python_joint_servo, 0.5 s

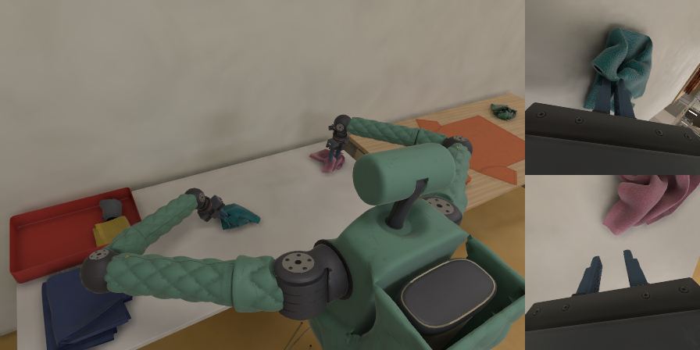R joints 83 65 -93 96 86 -81 26, 781 -495 926, 0 0 -100, 9 -100 0, 35. L joints 70 54 -93 106 105 -45 38, 715 155 832, 0 -64 -77, 0 -77 64, 7. Torso joints 705. Base. Camera -257 600 1990, 64 -41 -65, -48 -88 9
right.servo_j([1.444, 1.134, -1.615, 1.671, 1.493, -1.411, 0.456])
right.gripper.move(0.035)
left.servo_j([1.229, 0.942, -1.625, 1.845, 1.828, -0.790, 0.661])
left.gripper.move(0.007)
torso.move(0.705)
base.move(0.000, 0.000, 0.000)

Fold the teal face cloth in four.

right.servo_j([1.445, 1.117, -1.600, 1.744, 1.485, -1.433, 0.456])
left.servo_j([1.232, 0.938, -1.626, 1.851, 1.813, -0.780, 0.683])
left.gripper.move(0.028)
